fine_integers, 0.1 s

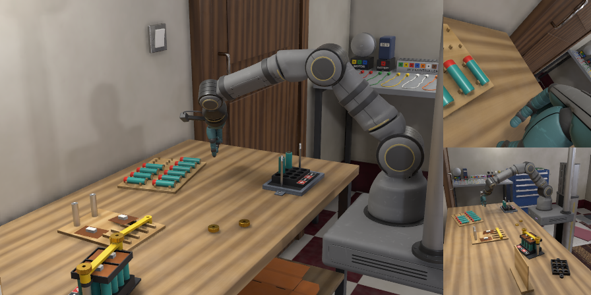R 580 -21 81, 1 0 -100, 37 -93 0, 12, tips 13 22 105, 13 57 106, 5 36 61. Base. Camera -227 1263 573, 50 -81 -30, -86 -52 -3
58045,-2077,8079,30839,5835,78,1213,1295,2170,10482,1279,5688,10550,542,3598,6150,0,0,0

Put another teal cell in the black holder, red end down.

64102,-574,7905,31037,5021,4674,1230,1305,2148,10484,1272,5706,10549,541,3683,6229,-1,-3,1
